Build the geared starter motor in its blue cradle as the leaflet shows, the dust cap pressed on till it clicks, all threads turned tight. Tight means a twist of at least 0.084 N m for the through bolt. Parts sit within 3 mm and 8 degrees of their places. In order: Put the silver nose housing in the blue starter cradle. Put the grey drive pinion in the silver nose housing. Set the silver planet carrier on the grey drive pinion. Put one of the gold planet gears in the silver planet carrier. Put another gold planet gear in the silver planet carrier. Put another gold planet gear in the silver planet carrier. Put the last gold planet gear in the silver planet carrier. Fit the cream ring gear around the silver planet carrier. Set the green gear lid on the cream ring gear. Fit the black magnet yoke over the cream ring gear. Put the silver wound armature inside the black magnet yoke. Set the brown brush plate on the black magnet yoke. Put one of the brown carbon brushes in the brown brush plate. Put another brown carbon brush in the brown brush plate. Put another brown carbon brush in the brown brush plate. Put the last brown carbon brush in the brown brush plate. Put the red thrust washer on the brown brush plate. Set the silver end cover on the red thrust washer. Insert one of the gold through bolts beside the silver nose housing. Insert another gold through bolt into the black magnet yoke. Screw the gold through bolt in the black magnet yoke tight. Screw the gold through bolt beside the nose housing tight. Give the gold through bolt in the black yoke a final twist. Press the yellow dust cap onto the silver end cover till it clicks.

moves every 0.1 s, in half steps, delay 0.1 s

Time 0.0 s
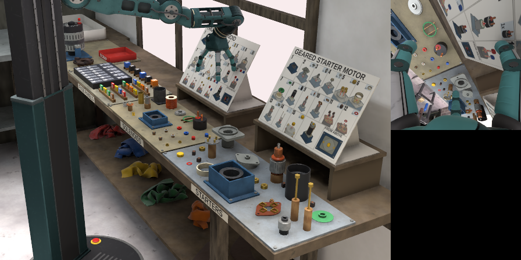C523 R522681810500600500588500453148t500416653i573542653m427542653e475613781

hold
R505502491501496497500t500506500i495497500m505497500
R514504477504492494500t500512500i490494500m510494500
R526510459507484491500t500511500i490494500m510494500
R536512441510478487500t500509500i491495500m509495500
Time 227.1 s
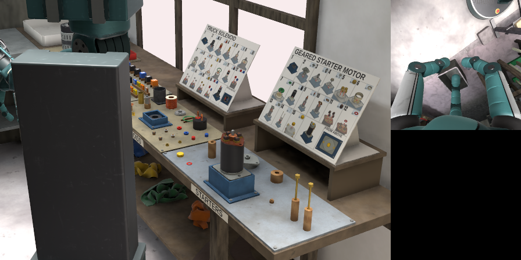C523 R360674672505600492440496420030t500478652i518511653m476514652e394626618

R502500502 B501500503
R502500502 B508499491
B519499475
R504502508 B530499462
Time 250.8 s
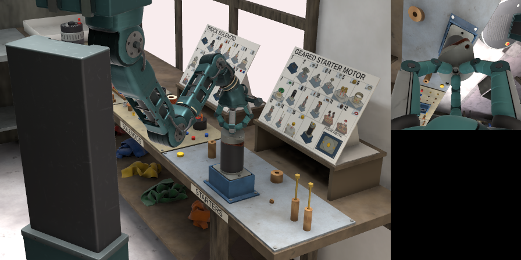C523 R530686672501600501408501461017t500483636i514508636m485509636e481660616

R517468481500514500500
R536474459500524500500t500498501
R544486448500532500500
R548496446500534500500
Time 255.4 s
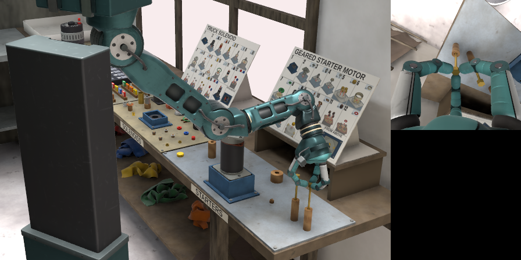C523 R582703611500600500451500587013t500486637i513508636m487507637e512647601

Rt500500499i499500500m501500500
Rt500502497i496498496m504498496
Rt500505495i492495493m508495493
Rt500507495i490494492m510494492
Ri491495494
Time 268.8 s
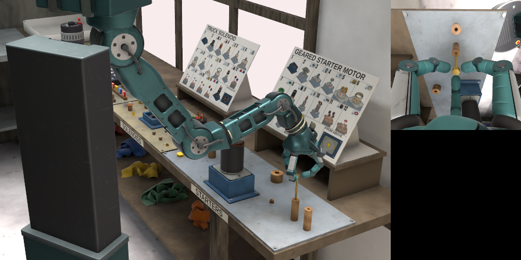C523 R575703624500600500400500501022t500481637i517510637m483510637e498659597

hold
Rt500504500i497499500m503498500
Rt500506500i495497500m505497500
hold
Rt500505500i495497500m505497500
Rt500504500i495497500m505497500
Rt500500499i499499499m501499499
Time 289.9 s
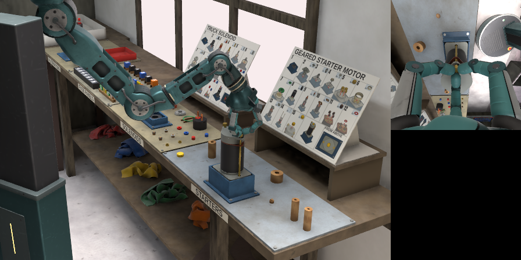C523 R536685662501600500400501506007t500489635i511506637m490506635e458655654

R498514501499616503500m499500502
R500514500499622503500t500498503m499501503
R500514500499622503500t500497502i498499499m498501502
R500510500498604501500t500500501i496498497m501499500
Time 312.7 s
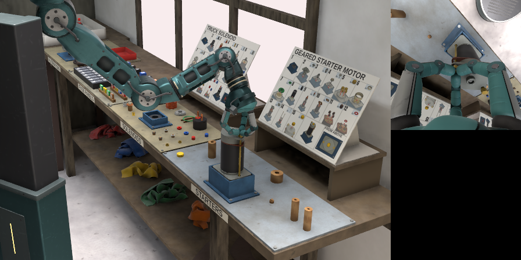C523 R535686662501600501442500582004t500490634i509505635m491505635e463650660

R502504499498522501500t500497504i503502504m497502504
R500494500498432501500
R499496498499390503500
R498500496498382501500t500498502
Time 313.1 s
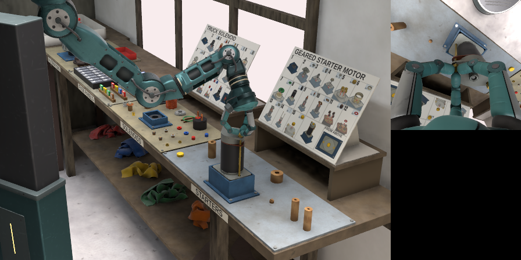C523 R535685662500600500439500579009t500488637i511506638m489506638e465648661

R497502499500380500500t500499501m501500499
R500502500502388499500t500501499i499500499
R502510499501432497500t500502498m502499498
R502518499501486497500i498499498
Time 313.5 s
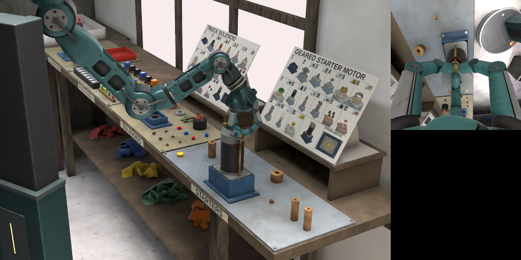C523 R535685662500600500400500508010t500487638i512507638m488507638e459654654

R499518498501546502500t500501499
R497516499500594504500t500501499
R498516501499616503500m503498499
R500514500498622501500
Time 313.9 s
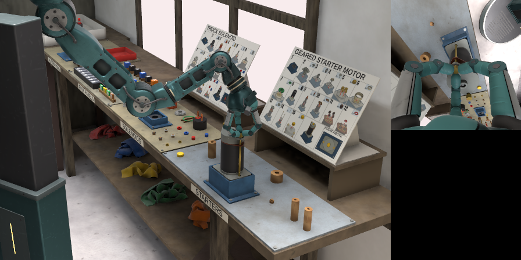C523 R535686662500600501412500548010t500487636i511507637m488507636e460653656

R500514500499622503500
R500512500498606501500i498499500m504498500
R500502500498522501500
R500492500498432501500t500502501i497498500
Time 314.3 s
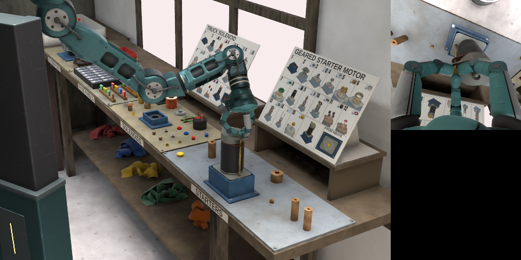C523 R535686662501600501469499595010t500487636i512507637m488507637e468645662

R499492498498392501500m504498499
R498498496497384499500i496498498
R496500497499382498500t500502499
R499502498500390500500m503498498
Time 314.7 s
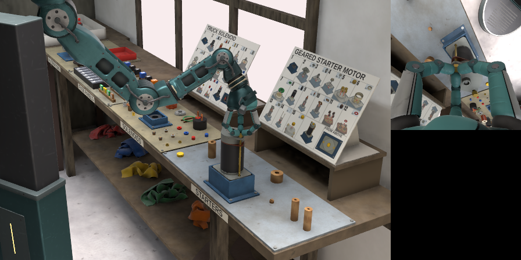C523 R535685662500600500410500544007t500488637i511506638m490506638e461652658

R501510497500432500500
R501518497500484500500t500502498i497498497m503498497
R499518498500546500500
R499516498499596503500t500502499
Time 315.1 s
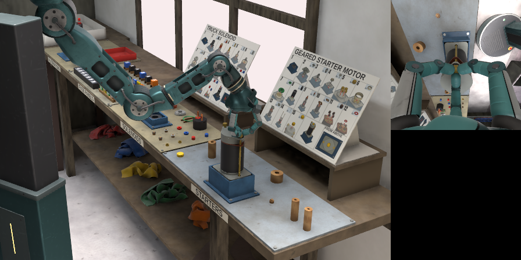C523 R535686662501600501401501510008t500488636i511506636m489506637e458655654

R500516500500618504500
R500516500499622503500
R500514500499622503500
R499512498498604501500
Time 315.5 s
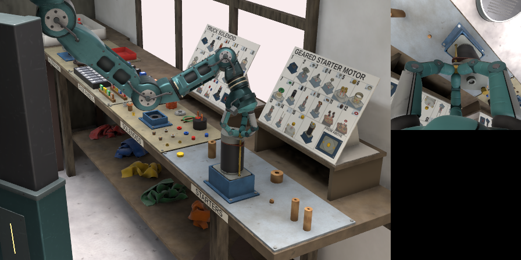C523 R535686662501600501442500581008t500488636i511506636m489506636e463650660

R500502500498522501500
R500492500497434504500
R499492498498392501500t500502500i496498499
R499496498499384498500
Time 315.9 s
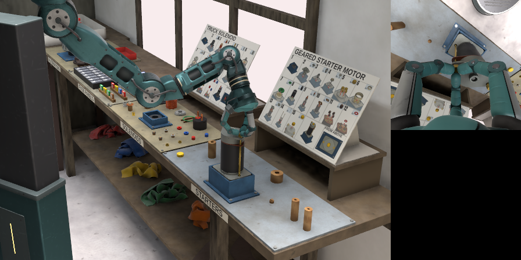C523 R536685662499600501438499578008t500488637i511506637m490506637e465648661

R496498497499382498500
R498502496500390500500i496498497
R500510500500432500500m499500500
R498518501500484500500t500502498i501501500m498501501
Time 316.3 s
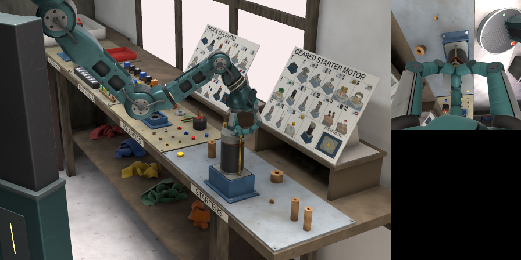C523 R536685661500600500400500508003t500488637i508505635m492504635e459655654

R496518502501546502500m497502502
R496516502501596502500i503502502
R496516502499616503500i503502503m497502504
R499514503499620503500i504502504m496502505
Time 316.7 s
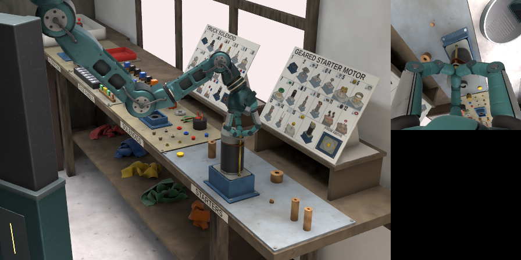C523 R535686661501600501413501548003t500489636i508505634m492505633e459654656

R499514503499622503500i504502505
R501512502499606503500i504503505m495503506
R501502502499522503500t500501500i505503506
R501492502496434502500m494504507
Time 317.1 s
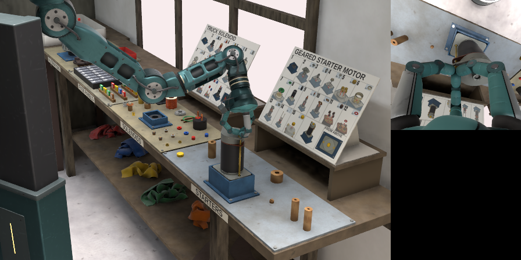C523 R535686661501600501469499595004t500489636i509505635m492505635e468645662

R498496501498392501500
R496502500498384501500t500500499i503502503m496502503
R495502498499382498500t500499500i502501502m501499498
R498504496499390498500m503498497
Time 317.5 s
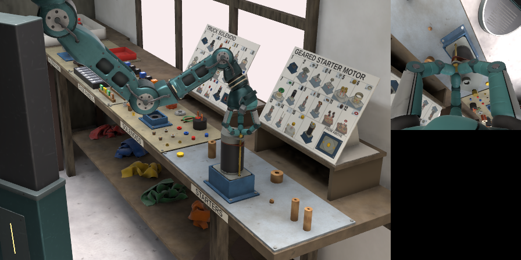C523 R535685662499600500410499544010t500489636i512507639m486508640e461652658

R503512496499432498500i499499499m503498497
R502518499500484500500i498499497m502499498
R498518501501546502500i498499497
R497516499502596504500t500498503i498499498m502499499
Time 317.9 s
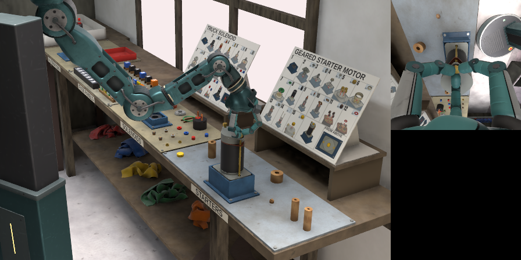C523 R536686662501600500401501511008t500490634i512507638m488507637e458655654

R497514499499616503500t500497504i498499498m502499499
R499514498499622503500
R500514500499622503500t500496505m502499499
R499510498499604503500t500495506i498499499
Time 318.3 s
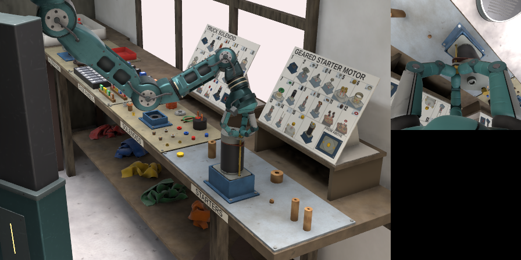C523 R536686662501600501442500582007t500491633i512507637m489506637e463650659

R499500498498522501500i497498499
R498492501498434501500t500494507m503499499
R497494499498392501500
R500500496498384501500t500495505
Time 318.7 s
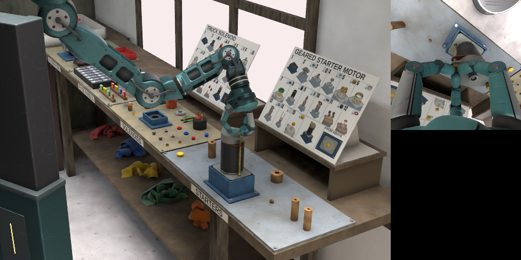C523 R535685662500600501438499579007t500488637i511506637m490505636e465648661

R500502496500382500500i500500499m499500500
R501504497500390500500t500497503i501501501m499501501
R502502499499432498500t500502498i501501501
R501500502501476497500t500504496
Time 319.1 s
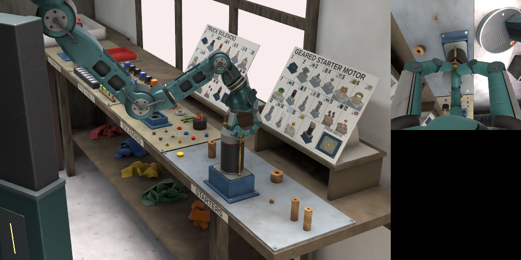C523 R535685661500600500400500509009t500484641i510506636m491505636e459654654

hold
R497500499500500500500
R499500498
hold
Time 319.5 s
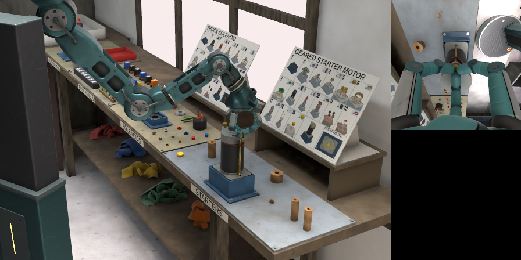C523 R535685662501600500400501504007t500488637i510506637m490506636e458655653

R500510500t500501499
R498518501500508500500
R498518501501550502500
R498516501502596504500m499501502
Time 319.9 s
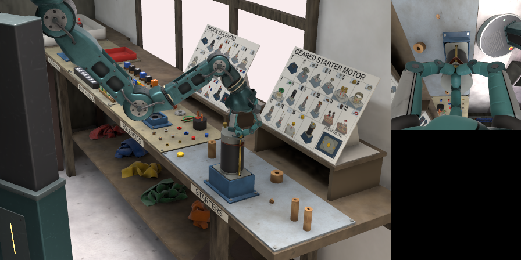C523 R535686662501600500401501511005t500488637i509505635m491505635e458655654

R498516501499616503500i502501503
R500516500499618503500i503502503m498501503
R501516502499620503500
R500512500498604501500i504502504m497502504
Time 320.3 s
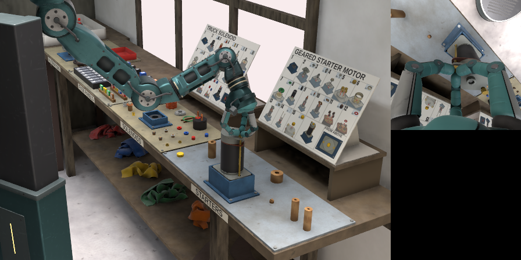C523 R535686662501600501442499582005t500488636i509505634m491505634e463650659

R500502500498520501500
R500494500497432504500
R500494500499392503500i504502504m497502504
R497500499500382500500
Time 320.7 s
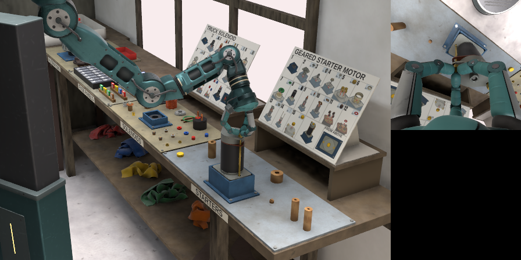C523 R536685662499600500439499579008t500488637i511506637m489506637e465648661

R496502497499380498500
R499502498501390497500i500500499m500500499
R502510499501432497500i498499498m501499498
R503518501499484498500m502499498
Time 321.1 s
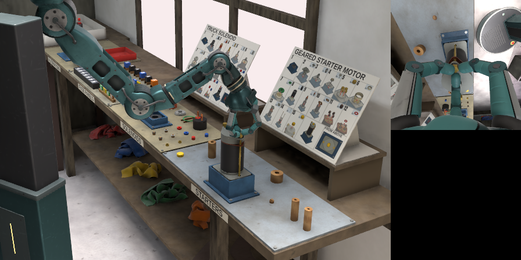C523 R535685661500600500400500509010t500489636i512507638m488507638e459655654

R500518500501546502500t500499501m502499498
R497516499502596504500t500497503i499499499
R498514501499616503500
R498514501499620503500t500496505m502499499
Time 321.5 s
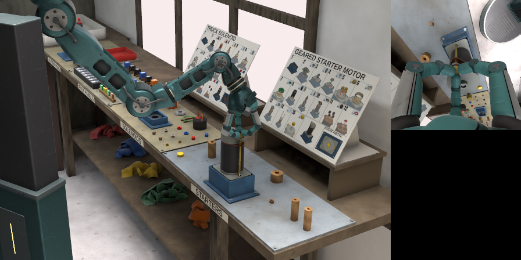C523 R535686662500600501413500549007t500490633i511507637m489507637e459654656

R500512500499622503500i498499499m502499499
R499510498498606501500t500495506
R500500500496522502500t500495507m503498499
R500490500496432502500t500494507
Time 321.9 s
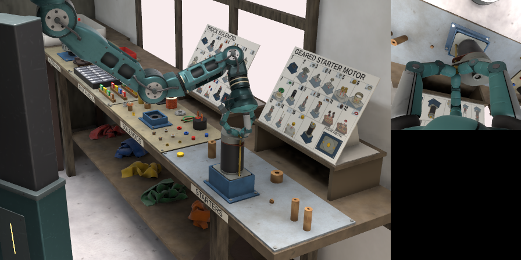C523 R535686662501600501469499595007t500490634i511506637m489506637e468645662

R499494498500392500500t500494506i498499499
R500500496500384500500m500500499
R498502496500382500500i500500499m499501501
R501504497499390498500t500499501i501500500
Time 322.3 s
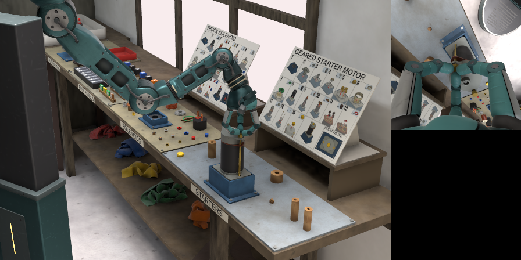C523 R535685662499600500411499545007t500485640i509505636m491505636e461652658

R502512499499430498500t500503498
R501518502500484500500t500504497
R498518501501546502500t500503497m499501501
R498516501501596502500i501501502m498501502
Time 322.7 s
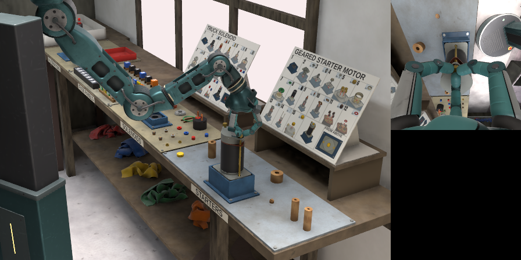C523 R535686662500600500401500511006t500487638i509505634m491505634e458655654

R500516500501616502500t500501498i502501503
R500514500499620503500m497502504
R500514500499622503500i503502504
R502512499496606502500t500502499i503502505m497502505
